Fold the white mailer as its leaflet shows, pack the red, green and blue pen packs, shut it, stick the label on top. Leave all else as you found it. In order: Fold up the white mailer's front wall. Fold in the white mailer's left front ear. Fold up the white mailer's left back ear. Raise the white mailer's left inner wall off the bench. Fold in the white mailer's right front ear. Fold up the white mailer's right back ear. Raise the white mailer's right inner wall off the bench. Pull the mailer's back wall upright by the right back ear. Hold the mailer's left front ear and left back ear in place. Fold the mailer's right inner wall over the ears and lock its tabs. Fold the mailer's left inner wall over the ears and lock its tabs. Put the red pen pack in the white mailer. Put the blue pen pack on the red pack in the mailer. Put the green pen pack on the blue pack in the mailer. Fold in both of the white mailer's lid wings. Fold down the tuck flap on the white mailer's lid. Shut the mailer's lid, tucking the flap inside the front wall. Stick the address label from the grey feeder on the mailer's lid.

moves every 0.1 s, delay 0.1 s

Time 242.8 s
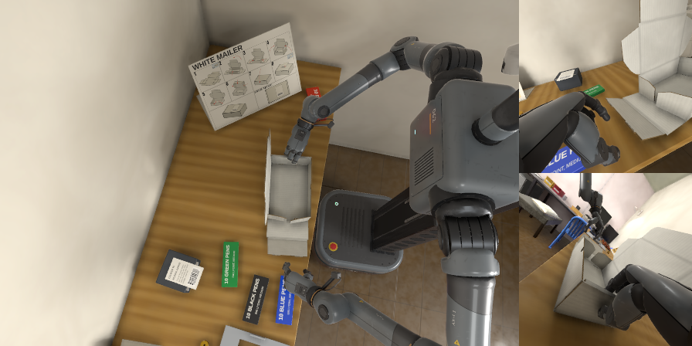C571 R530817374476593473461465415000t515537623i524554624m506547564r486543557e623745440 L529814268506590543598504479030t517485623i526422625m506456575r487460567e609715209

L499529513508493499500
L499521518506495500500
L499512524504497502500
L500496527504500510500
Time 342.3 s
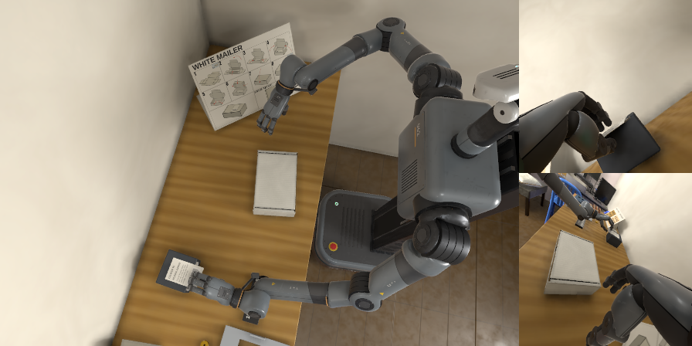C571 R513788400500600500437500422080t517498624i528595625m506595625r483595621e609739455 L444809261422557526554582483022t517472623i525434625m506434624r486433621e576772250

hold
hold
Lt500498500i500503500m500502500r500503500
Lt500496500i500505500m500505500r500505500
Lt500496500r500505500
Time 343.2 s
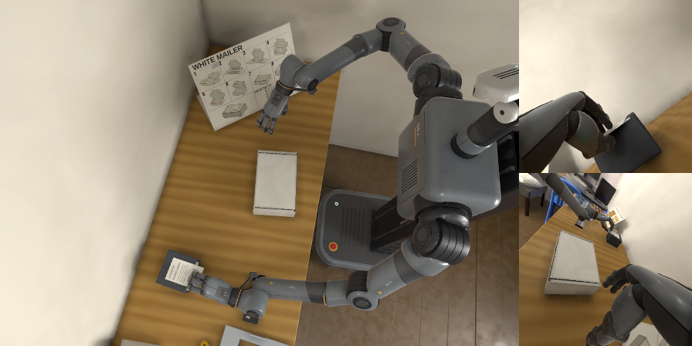C571 R513788400500600500437500422080t517498624i528595625m506595625r483595621e609739455 L443810261422557526555582483010t517467623i525441625m506441625r486441621e575772251

Lt500496500i499506500m500505500r500505500
Lt500495500i500501500m500500499r500505500
Lt500499500i500503499m500502499r500504500
Lt501494498i500505498m500503499r500502499
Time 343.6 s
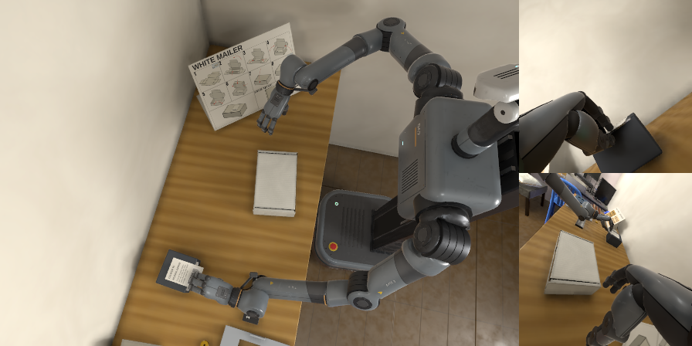C571 R513788400500600500437500422080t517498624i528595625m506595625r483595621e609739455 L444809261422557526554582483004t517465624i524444626m506444625r487446621e575772251

Lt501493497i499507497r500503499
Li500506498r500502499
hold
Lt501494498i500506498r500502499
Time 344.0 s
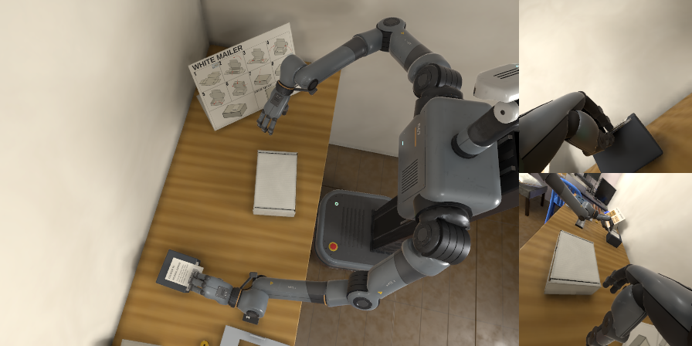C571 R513788400500600500437500422080t517498624i528595625m506595625r483595621e609739455 L443809261422557526554582483001t517463623i524445625m506445625r487447621e575772251

Lt501493498m500503498
Lt501492498i499507498
Lt501491497i499508497m500504498
Lt501491497r500503499
Lt501490497i499509497
hold
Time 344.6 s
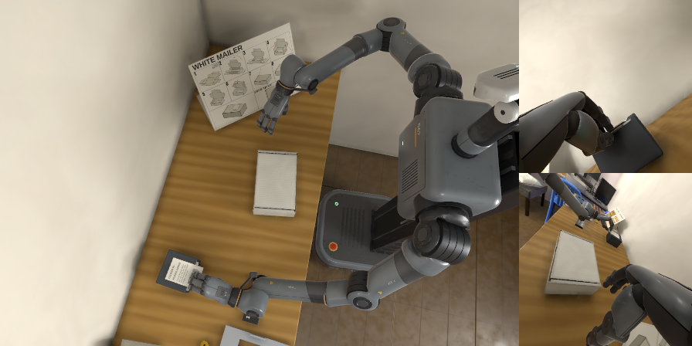C571 R513788400500600500437500422080t517498624i528595625m506595625r483595621e609739455 L443809261422557526554582483000t517461623i524446625m506445624r487447621e574772251

hold
hold
Le500497493
Le500493487
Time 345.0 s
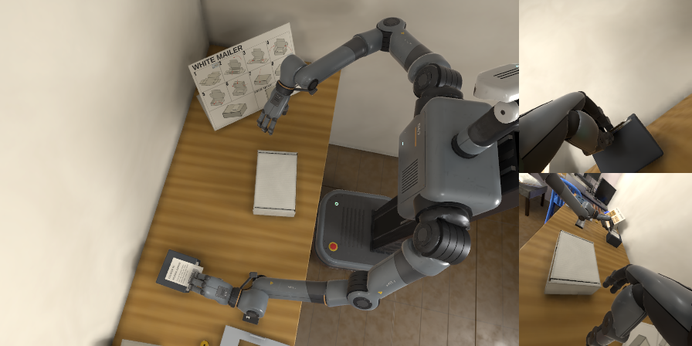C571 R513788400500600500437500422080t517498624i528595625m506595625r483595621e609739455 L443809261422557526554582483000t517461623i524446625m506445624r487447621e575772251

L500504500e499491485
Le499491486
Le498490486
Le497489486
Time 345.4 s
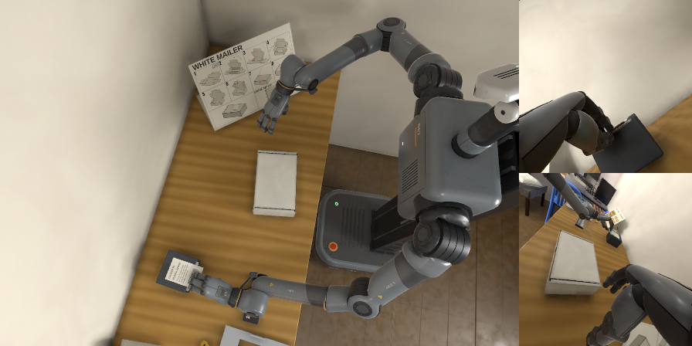C571 R513788400500600500437500422080t517498624i528595625m506595625r483595621e609739455 L443809261422556526554583483000t517461623i524446625m506445624r487447621e574769245

Le496487486
Le494486487
Le493484488
Le491483488
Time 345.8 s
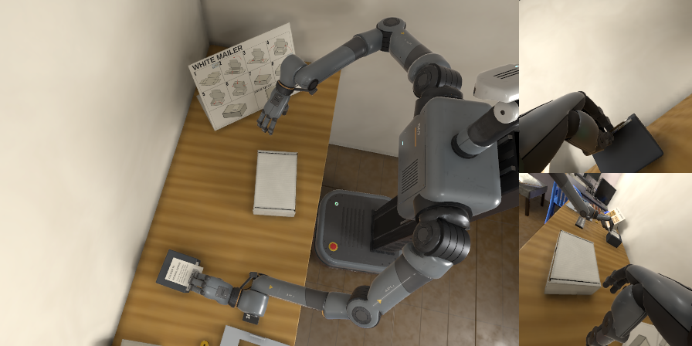C571 R513788400500600500437500422080t517498624i528595625m506595625r483595621e609739455 L443809261422556526554583483000t517461623i524446625m506445624r487447621e572763239

Le490482489
Le489481491
L500505499e487480494
L501504499e488482495
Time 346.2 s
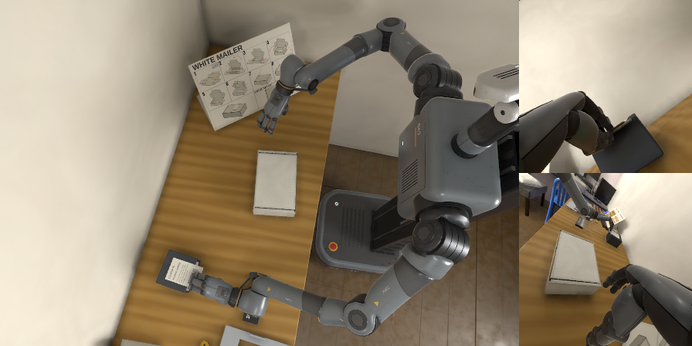C571 R513788400500600500437500422080t517498624i528595625m506595625r483595621e609739455 L443808261421556526553583483000t517461623i524446625m506445624r487447621e568756235

L503501498499499498500e496487492
L504498498i499509496r500504498
L506495498500500499500
L508492497
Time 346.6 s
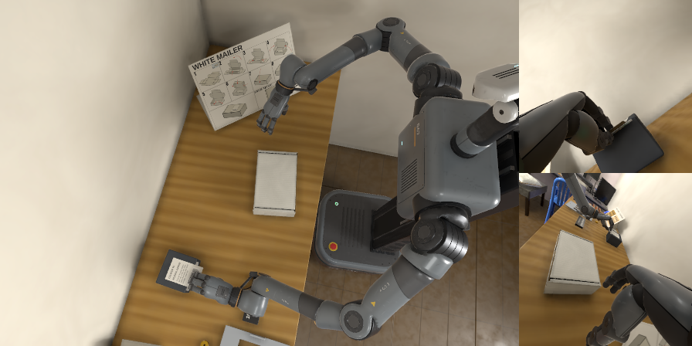C571 R513789400500600500437500422080t517498624i528595625m506595625r483595621e609739455 L443808261422557525554582483000t517461623i524446625m506445624r487447621e565750232

L509486496
L506481497
L503480500t502493498i499508497m500504499r500499500
L504479500
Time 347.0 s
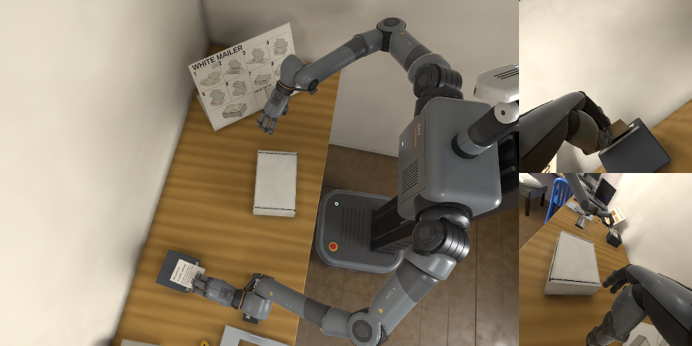C571 R513788399500600500437500422080t517498624i528595625m506595625r483595621e609739455 L447802259422557525554582483000t516459622i524447624m506445624r487451619e569747227

L509475497
L515472494e514475480
L517471494
L519474500501499500500
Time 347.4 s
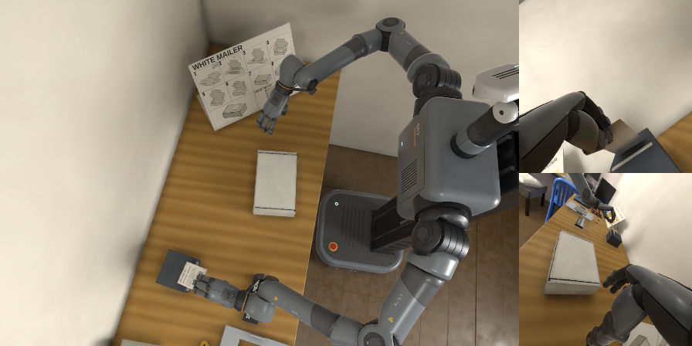C571 R513788400500600500437500422080t517498624i528595625m506595625r483595621e609739455 L450792258422557525555582483000t517460622i524448624m506446625r487449620e574739220

L525484523502497499500
L531494546504494499500
L535498556505493499500
L535498557505492499500e498507503
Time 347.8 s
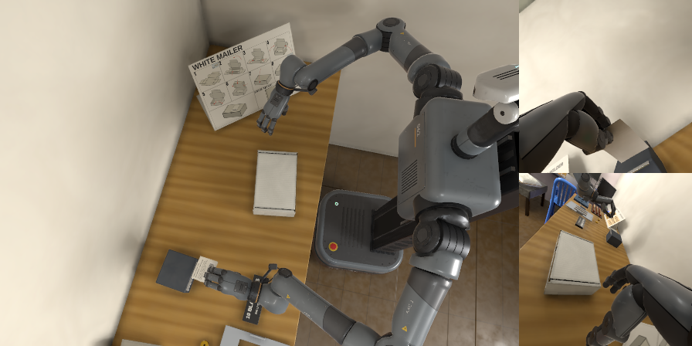C571 R513788399500600500437500422080t517498624i528595625m506595625r483595621e609739455 L461785267421557523556582488000t517460623i524448624m506446625r487449620e579732214

L535500556505492498500e493512507
R500500500 L535500555505493498500e494522511
L535499556505493499500e495531516
L535498556505493499500
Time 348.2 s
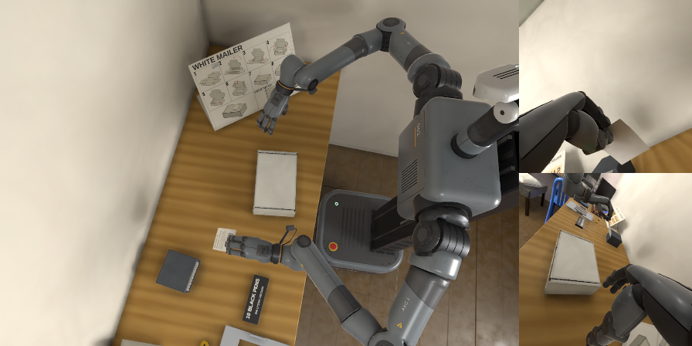C571 R513788400500600500437500422080t517498624i528595625m506595625r483595621e609739455 L477784292420557518558581501000t517460622i524448624m506446625r487449620e577738217

L535497556505493499500
L535498556505493499500
L535498556505492500500
L535499556505492499500e496542548
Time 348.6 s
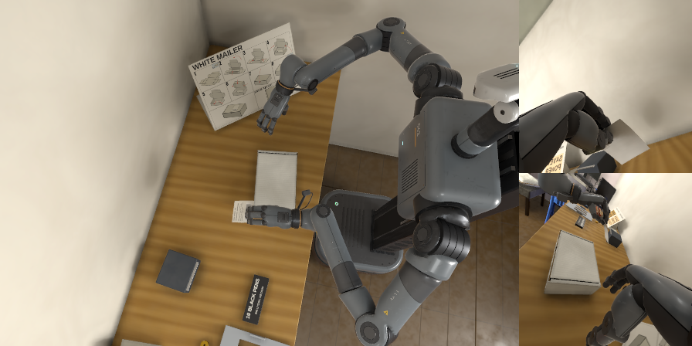C571 R513788400500600500437500422080t517498624i528595625m506595625r483595621e609739455 L492783316419557514558580514000t517460623i524448624m506446625r487449620e576755229

L535498556505493499500e497537553
L534498556505493499500e500534558
L535498556505493499500e503529562
L532498551505494499500e505521558
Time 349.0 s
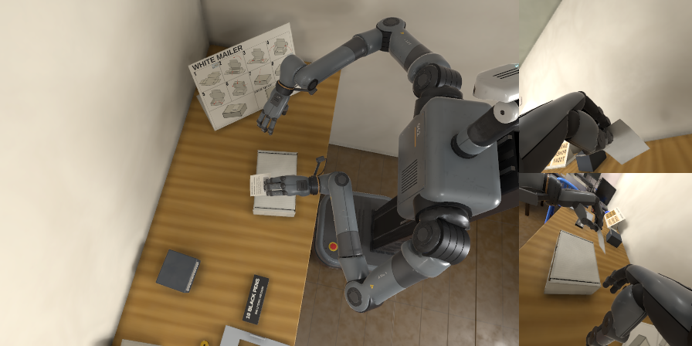C571 R513788400500600500437500422080t517498624i528595625m506595625r483595621e609739455 L507783340418557508557577527000t517460623i524448624m506446625r487449620e575773252

L519498530503496500500
L506499509m500504498
hold
hold
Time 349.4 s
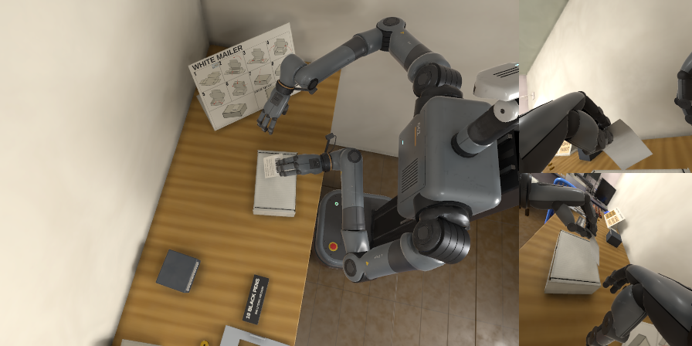C571 R513788400500600500437500422080t517498624i528595625m506595625r483595621e609739455 L516782354418557505555576534000t517460623i524448624m506446625r487449620e577778268

hold
hold
Rt507504501i500504499m500501500
Rt535524499i502517495m500512500r500505500 L500500500
